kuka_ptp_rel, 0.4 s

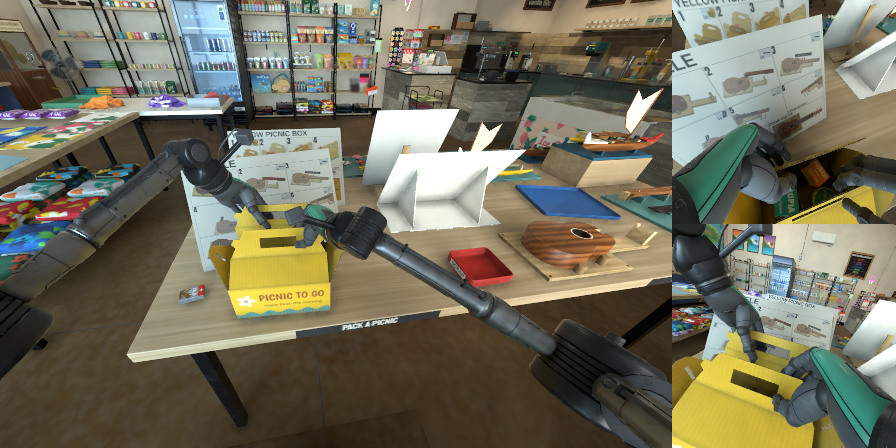R joints 51 30 -51 107 21 -58 69, 565 8 174, 27 47 -84, 95 -2 30, 13, tips 17 35 123, 21 62 124, 4 63 124, -12 61 122, -27 63 110. L joints 76 24 -53 62 72 -76 42, 627 82 181, -31 -50 -81, -93 1 35, 19, tips 15 -30 124, 21 -64 125, 4 -64 125, -13 -65 122, -28 -67 109. Torso joints 239. Base. Camera 123 -12 532, 80 -11 -59, -13 -99 1

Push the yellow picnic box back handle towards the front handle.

R: PTP_REL {A1 4.09, A2 4.22, A3 6.61, A4 3.72, A5 13.13, A6 -5.07, A7 -3.66}
R: GRIP(48.8)
R: SET_thumb({thumb_x -1.3, thumb_y -20.9, thumb_z 2.1})
R: SET_index({index_x 0.0, index_y 18.4, index_z 0.8})
R: SET_middle({middle_x 0.0, middle_y 17.6, middle_z 0.8})
R: SET_ring({ring_x 0.0, ring_y 18.5, ring_z 0.0})
R: SET_little({little_x -0.1, little_y 17.6, little_z 0.1})
L: PTP_REL {A1 -4.86, A2 5.28, A3 0.41, A4 11.61, A5 -0.78, A6 0.14, A7 5.25}
